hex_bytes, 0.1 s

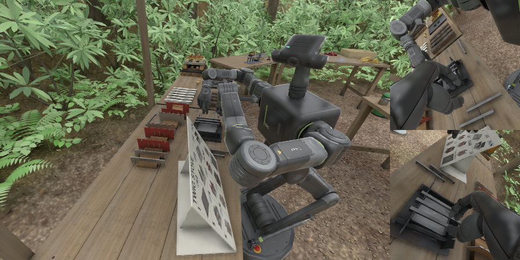R 86 519 973, -2 100 -5, -22 -5 -97, 15, tips 15 32 124, 24 61 125, 6 63 126, -10 43 56, -22 42 51. L 163 443 732, 1 100 4, -17 4 -99, 24, tips 15 -28 124, 24 -66 125, 6 -66 125, -10 -40 66, -21 -39 59. Base. Camera 644, 2 56 83, 100 -4 0

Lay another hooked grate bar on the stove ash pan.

73A8017A08078008BCDBD7FE80C7FF8008008008007EF7F68017F9816800800800800800800800800800C13800800800800800800800800800800800800800800800800800800
